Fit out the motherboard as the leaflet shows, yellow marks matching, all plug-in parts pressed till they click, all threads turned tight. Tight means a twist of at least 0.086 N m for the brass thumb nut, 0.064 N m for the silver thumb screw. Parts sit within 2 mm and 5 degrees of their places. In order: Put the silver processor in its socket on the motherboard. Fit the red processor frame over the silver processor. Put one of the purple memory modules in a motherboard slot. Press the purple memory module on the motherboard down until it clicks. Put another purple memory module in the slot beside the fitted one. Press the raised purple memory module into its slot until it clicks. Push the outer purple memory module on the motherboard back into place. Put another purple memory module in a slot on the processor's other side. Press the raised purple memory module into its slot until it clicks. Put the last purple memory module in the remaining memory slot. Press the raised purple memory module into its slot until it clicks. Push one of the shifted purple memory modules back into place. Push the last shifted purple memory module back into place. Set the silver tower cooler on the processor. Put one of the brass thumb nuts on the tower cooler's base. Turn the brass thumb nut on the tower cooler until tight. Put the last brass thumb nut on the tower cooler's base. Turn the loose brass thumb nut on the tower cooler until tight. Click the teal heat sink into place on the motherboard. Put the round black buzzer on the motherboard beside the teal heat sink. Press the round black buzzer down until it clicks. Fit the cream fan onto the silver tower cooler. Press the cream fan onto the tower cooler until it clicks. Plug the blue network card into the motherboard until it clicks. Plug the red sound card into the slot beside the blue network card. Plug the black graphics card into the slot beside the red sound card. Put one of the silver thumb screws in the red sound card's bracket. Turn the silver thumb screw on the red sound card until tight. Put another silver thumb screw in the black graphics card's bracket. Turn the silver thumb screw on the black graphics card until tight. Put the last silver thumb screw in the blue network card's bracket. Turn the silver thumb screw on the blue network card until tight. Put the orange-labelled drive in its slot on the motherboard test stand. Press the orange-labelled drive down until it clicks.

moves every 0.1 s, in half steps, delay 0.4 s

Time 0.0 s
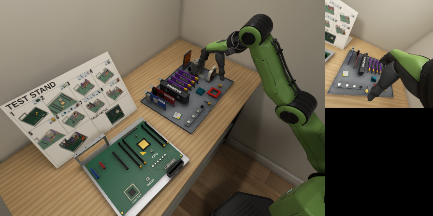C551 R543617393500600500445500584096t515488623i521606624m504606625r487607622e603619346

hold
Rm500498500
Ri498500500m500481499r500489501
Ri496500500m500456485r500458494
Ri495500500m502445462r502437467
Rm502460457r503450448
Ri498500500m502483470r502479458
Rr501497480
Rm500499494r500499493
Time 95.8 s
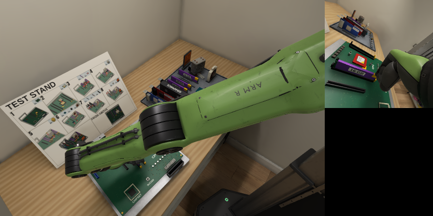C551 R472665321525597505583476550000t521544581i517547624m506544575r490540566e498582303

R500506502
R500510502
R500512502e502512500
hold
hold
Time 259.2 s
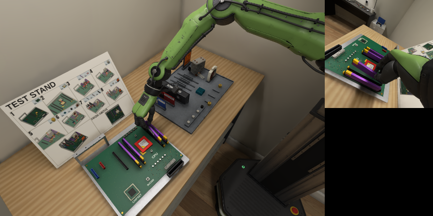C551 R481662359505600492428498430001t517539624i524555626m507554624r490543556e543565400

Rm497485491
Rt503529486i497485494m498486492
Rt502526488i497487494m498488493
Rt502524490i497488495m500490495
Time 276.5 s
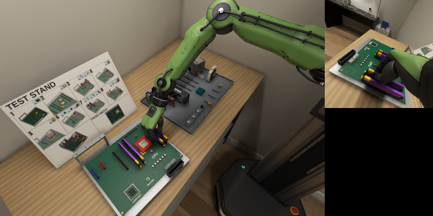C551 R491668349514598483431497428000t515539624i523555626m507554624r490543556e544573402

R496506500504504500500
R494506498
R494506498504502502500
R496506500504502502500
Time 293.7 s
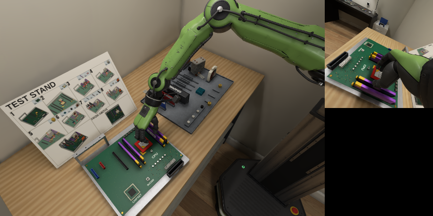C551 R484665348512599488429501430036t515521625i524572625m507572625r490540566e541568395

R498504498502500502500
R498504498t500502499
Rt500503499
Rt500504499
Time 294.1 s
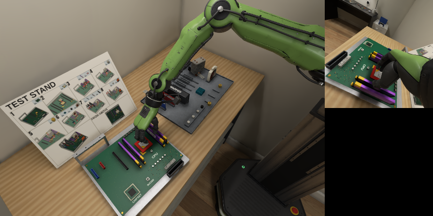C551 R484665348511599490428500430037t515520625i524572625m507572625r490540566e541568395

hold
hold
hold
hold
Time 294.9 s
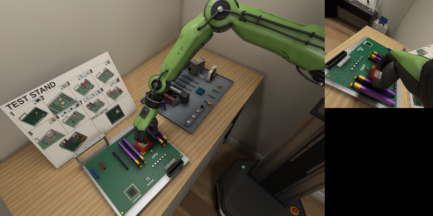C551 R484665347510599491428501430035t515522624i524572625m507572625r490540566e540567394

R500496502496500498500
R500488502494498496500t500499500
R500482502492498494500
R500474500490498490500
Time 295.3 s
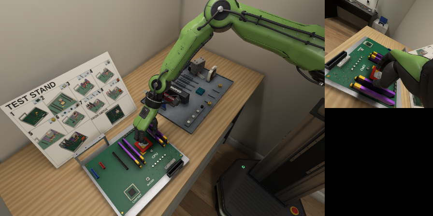C551 R484665347510599491428501430035t515523625i524572625m507572625r490540566e540567394

R500472500488498489500
R500480500
R500494502498500498500
hold
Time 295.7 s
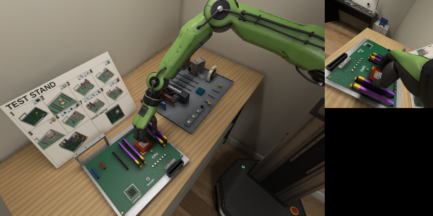C551 R484663347513598487429501429035t515522625i524572625m507572625r490540566e541567395

hold
hold
hold
hold
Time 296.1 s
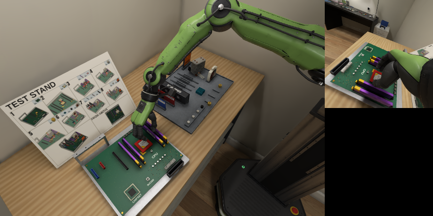C551 R483659347518597482430500429035t515522625i524572625m507572625r490540566e541567396

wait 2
R502496502
R502490502
R502480500e500482500
R500468498e500472500
R500458498e500460500
R502448500e500454500
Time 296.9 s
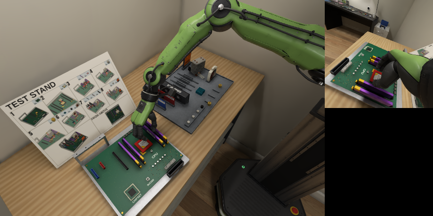C551 R484659347519597482430501429035t515522625i524572625m507572625r490540566e541567396

R502442500e500452500
R502444502500500500500e500454500
R502448502e500454500
R502452500e500456500
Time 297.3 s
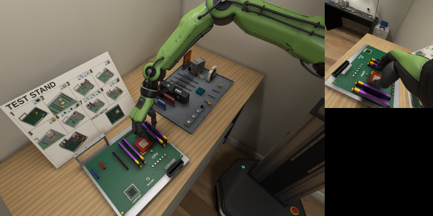C551 R483653347518597482430500429035t515522625i524572625m507572625r490540566e541561396

R504450500e500454500
R504450500e500454500
R504452502e500454500
R504452500e500454500
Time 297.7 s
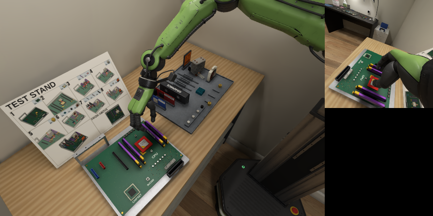C551 R483642347519596482430500428035t515522625i524572625m507572625r490540566e541550396

R502450500e500454500
R502452500e500454500
R504452500e500454500
R504450500e500454500
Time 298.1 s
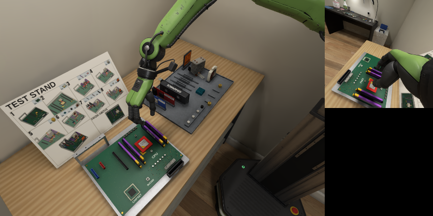C551 R483631347519596482430500428035t515522625i524572625m507572625r490540566e541540396

R504450502e500454500
R502452502e500454500
R504454500e500456500
R504458500e500456500
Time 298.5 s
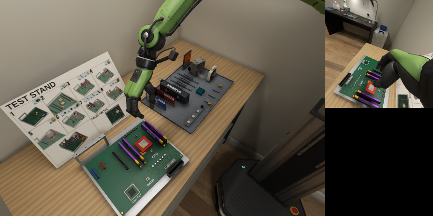C551 R483623347519596482430500428035t515522625i524572625m507572625r490540566e541530396

R502468500e500462500
R502482500e500478500
hold
hold
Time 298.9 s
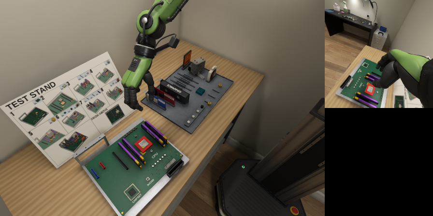C551 R483612347519596482430500428035t515522625i524572625m507572625r490540566e541520396

hold
hold
hold
R509528514496512506500t500495500i500505500m500505500
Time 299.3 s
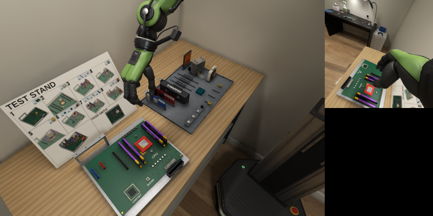C551 R484607347519597482430500429035t515522625i524572625m507572625r490540566e541515396

R519558531493526514500t500487500i500513500m500513500
R524570537493532516500t500479500i500520500m500520500
R522564535493534516500t500482500i500517500m500517500
R521556529495534514500i500510500
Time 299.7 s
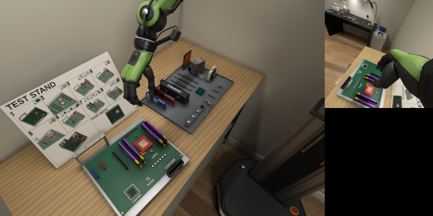C551 R484608347518597482429500429036t515522625i524572625m507572625r490540566e541515396

R517548523497534512500m500504500
R515542521498534510500
R513538523498536510500
R511536523500536508500
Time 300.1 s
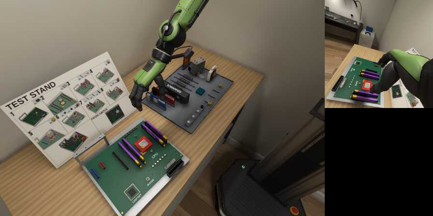C551 R488622355502597474415488448077t515501625i524593625m507593626r490540566e550528409

R509532522502536506500
R505528520502536504500
R505526518502536504500
R505524518502536502500
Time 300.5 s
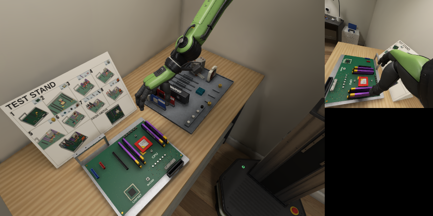C551 R490631360488596474406481472082t515499625i524595625m507595626r490540566e560542417

R503522520500536500500
R501520520500536500500
R501520518502538498500
R501520516502536498500
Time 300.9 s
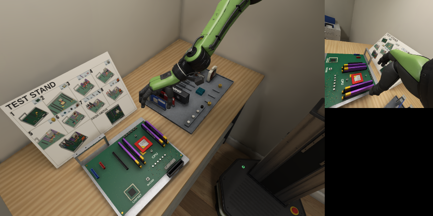C551 R491637364479596480402478497082t515499625i524595625m507595626r490540566e568556420

R501518516500536496500
R501516516500536496500
R501516516500536496500
R499516516500536494500
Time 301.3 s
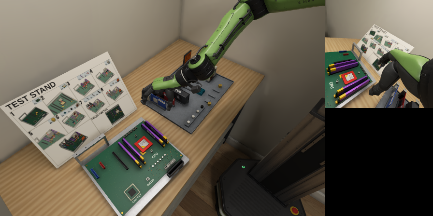C551 R491641369475596486405479524082t515499625i524595625m507595626r490540566e574568418

R499514514500536494500
R499512512498538494500
R500510510498536494500
R500510510498536494500
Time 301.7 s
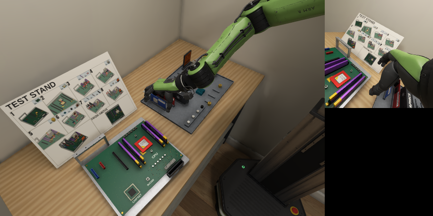C551 R492645373475597493414482548082t515499625i524595625m507595626r490540566e577578412

R500508508498536494500
R498506506498536492500
R498506506498536492500
R498504506498536494500
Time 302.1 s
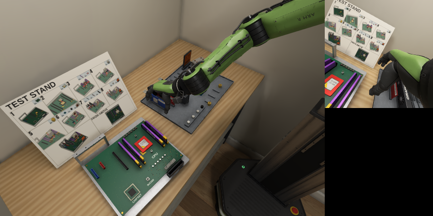C551 R492648375478598497427485567082t515499625i524595625m507595626r490540566e577586405

R498500506498536494500
R498496504498536492500
R498494502500536492500
R498494500498534494500
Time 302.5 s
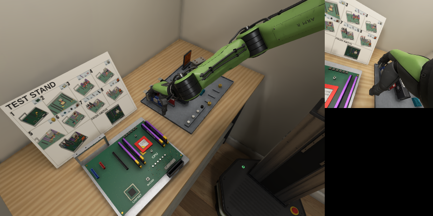C551 R492650377484599502450490586082t515499625i524595625m507595626r490540566e574591396

R496492502500536494500
R496488502500536494500
R496484500500536494500
R498482500500536494500
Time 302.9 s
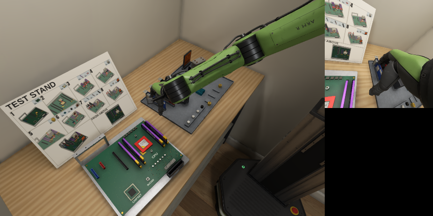C551 R491650377490599504474493596082t515499625i524595625m507595626r490540566e569593387

R498480500500536494500
R500476500500536494500
R502476500502534494500
R502484500500520496500
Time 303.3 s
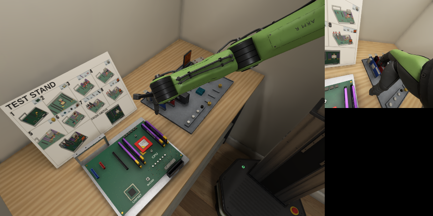C551 R491647377495600506500494600082t515499625i524595625m507595626r490540566e562592378

hold
hold
R502500502500500500500
hold
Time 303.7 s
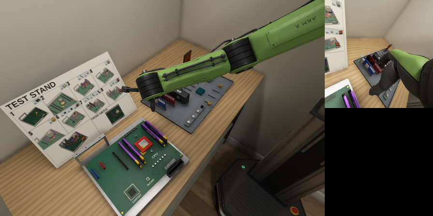C551 R491643377501600507525493597082t515499625i524595625m507595626r490540566e555588371

B501500499
B510500495
B524500487
B536500484
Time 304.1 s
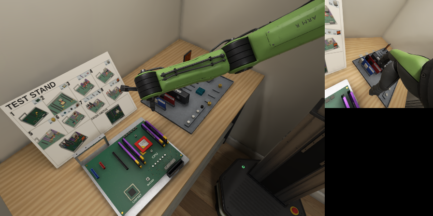C551 R491643377502600507526493596082t515499625i524595625m507595626r490540566e554587370

B537500486
B527500491
B512500496
B502500493
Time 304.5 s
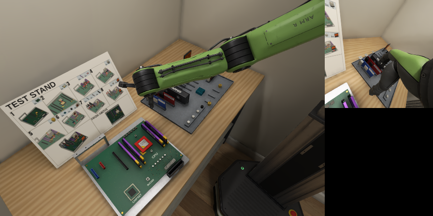C551 R488642380501600507529493595082t515499625i524595625m507595626r490540566e552587370

B499500478
B499500462
R494504500 B500500450
R494504500 B500500441
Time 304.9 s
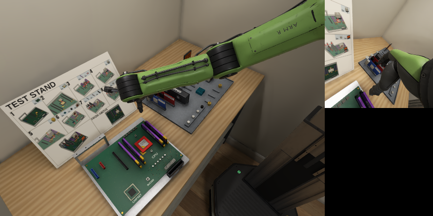C551 R480643376503600507531492595082t515499625i524595625m507595626r490540566e544587366

R500500502 B501500433
B500500427
R504498502500502500500 B500500423
B500500422
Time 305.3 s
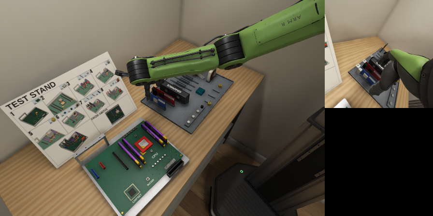C551 R487643392503600507540493591082t515499625i524595625m507595626r490540566e549587375

R498500500500500500500 B501500423
B500500427
R502498498 B500500433
B500500440
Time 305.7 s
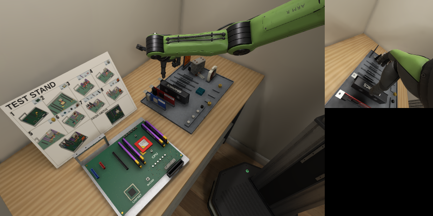C551 R508643427504600506561493579082t515499625i524595625m507595626r490540566e561587393

B500500449
R498500498 B500500461
B500500473
B500500487
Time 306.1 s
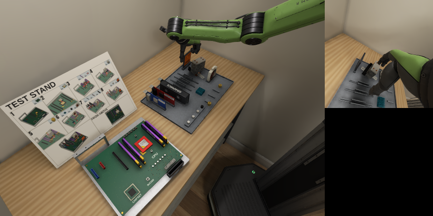C551 R532643453506600505576492565082t515499625i524595625m507595626r490540566e578587409

R498498496
hold
hold
hold
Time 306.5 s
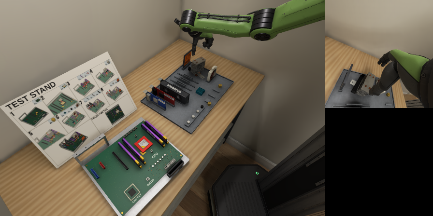C551 R546643463506600504582493557082t515499625i524595625m507595626r490540566e589587416

hold
R498534498498500504500
R496562496496498506500
R496550494
hold
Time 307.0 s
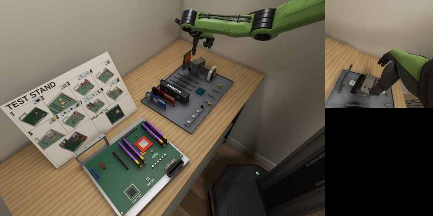C551 R547642463506600504582493556082t515499625i524595625m507595626r490540566e590587416

R498502500
R500500500
hold
hold
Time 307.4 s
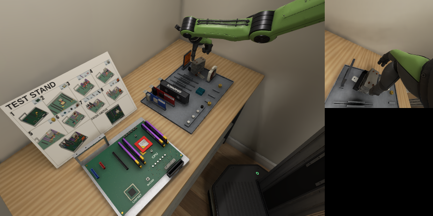C551 R546651462504600502582496557082t515499625i524595625m507595626r490540566e588588414

hold
R500498500500500500500
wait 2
R498500500
hold
R500500500
R502506500
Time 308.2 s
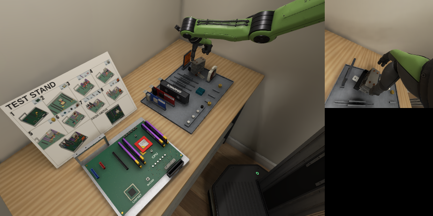C551 R546651462503600502582496557082t515499625i524595625m507595626r490540566e588588414

R502518500498500502500
R500530500
R500540500498500504500
R500538500498500504500
